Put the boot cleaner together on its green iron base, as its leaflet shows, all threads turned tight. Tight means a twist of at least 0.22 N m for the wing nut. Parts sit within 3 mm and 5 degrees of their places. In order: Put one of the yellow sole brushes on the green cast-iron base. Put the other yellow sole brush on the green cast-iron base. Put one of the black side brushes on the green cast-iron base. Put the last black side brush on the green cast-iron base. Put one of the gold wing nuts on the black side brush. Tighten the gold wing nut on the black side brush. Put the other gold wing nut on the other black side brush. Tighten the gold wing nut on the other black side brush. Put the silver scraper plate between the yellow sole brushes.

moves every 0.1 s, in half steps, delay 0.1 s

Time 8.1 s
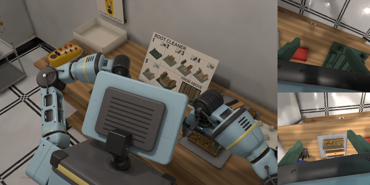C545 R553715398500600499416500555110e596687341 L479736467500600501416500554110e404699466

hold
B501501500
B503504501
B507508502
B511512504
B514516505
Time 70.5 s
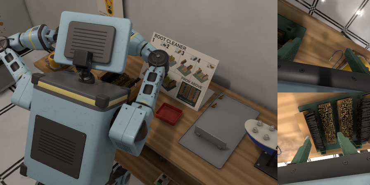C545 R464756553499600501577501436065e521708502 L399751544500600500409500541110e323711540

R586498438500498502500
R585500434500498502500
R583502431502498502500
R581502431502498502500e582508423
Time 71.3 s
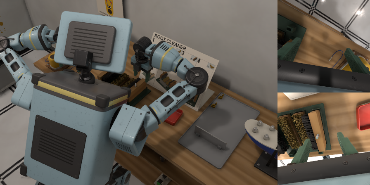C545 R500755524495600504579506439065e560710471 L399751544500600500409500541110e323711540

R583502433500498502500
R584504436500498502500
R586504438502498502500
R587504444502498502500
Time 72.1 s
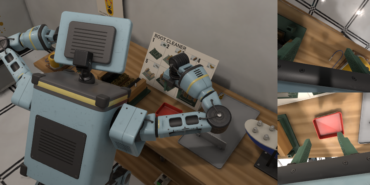C545 R539756497491599506580511441065e575720426 L399751544500600500409500541110e323711540

R603510485502498500500
R606510495502498502500
R606514506
R603516517502498500500
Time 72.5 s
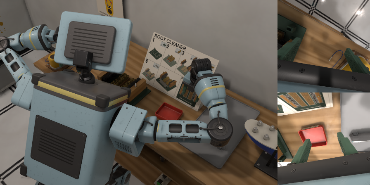C545 R562758493488599507581514443065e574723415 L399751544500600500409500541110e323711540

R599520527502498500500
R596526534502498502500
R593534540e505496549
R583542543502498500500
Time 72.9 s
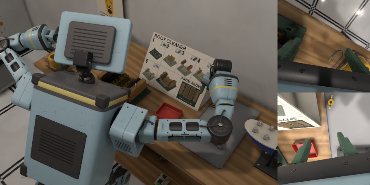C545 R584763497486599508581516444065e575724420 L399751544500600500409500541110e323711540

R563552538
R540554528502500498500
R520536515
R505520507
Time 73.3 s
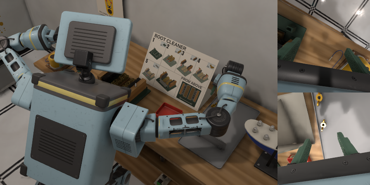C545 R599773504485599509582517445065e575726430 L399751545500600500409500541110e323711540

hold
R500502502
hold
hold
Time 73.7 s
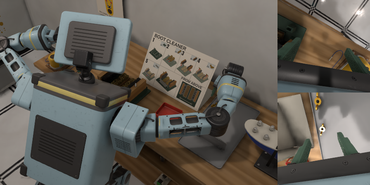C545 R600776505486599509582517445065e575726431 L399751544500600500409500541110e323711540

R495520503500500500463
R491542509
R488560510
R489566508
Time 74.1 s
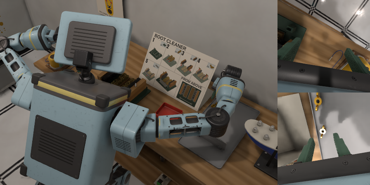C545 R599782506486599509582516445039e575728431 L399751544500600500409500541110e323711540

R493554505
R495534503
R497516504
hold
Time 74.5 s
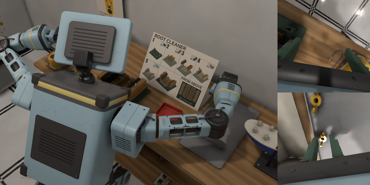C545 R597792507486599509582516445028e575732432 L399751544500600500409500541110e323711540

R500500500
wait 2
R500502500
R500502500502502500500
R500504500
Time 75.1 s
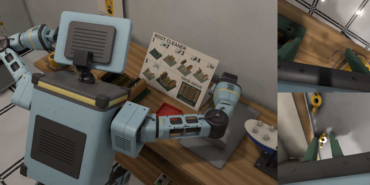C545 R597793507486599509582517445028e575732432 L399751544500600500409500541110e323711540

R500504500500500500500
R500504500
R500504500
R500504500
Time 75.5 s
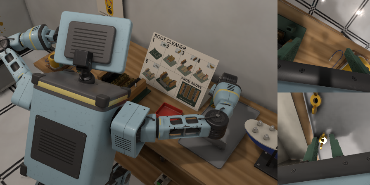C545 R597794507486599510582517445028e575732432 L399751544500600500409500541110e323711540

R500504500
R500500500
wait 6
R502498498498500498500
R509498493497500495500
R514498490495500493500
